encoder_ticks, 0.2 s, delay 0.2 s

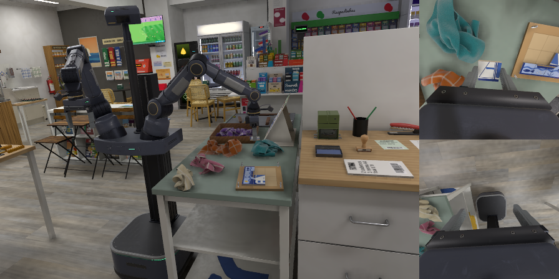R joints -46 35 -18 83 -7 74 33, 445 5 306, 0 0 -100, 0 -100 0, 110. L joints 75 31 -34 77 25 57 -11, 5 707 133, 0 1 -100, 98 20 0, 49. Torso joints 558. Base. Camera 1470 976 576, -90 -32 -28, -31 95 -8
1519,2451,1845,2990,1966,2888,2429,110,2905,2401,1663,2928,2335,2702,1922,49,558,0,0,2048

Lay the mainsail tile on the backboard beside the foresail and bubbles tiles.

1520,2451,1845,2989,1966,2888,2429,110,2894,2403,1662,2925,2331,2703,1934,43,558,0,0,2048
